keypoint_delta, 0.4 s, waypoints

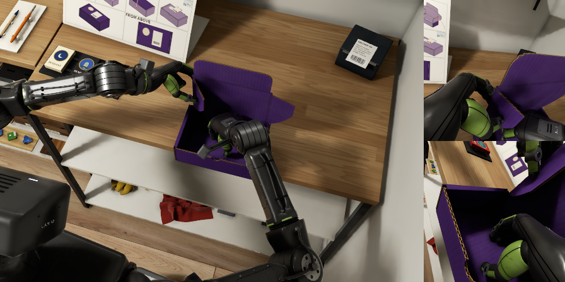R 33 1050 585, 0 100 0, -41 0 91, 45, tips 15 17 125, 24 76 125, 6 77 125, -10 40 66, -22 40 59. L -31 923 659, 75 62 -25, -29 -3 -95, 24, tips 14 -29 123, 23 -68 125, 6 -68 124, -10 -42 57, -22 -41 52. Base. Camera 1068, 1 87 49, 100 -1 0

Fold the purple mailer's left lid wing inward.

R498514499493501514504500486t504512498i499498500m500500500r500500500l500500500 L488501500492499478506501522t501517501i500493501m500493501r500501506l501501505 B500500500
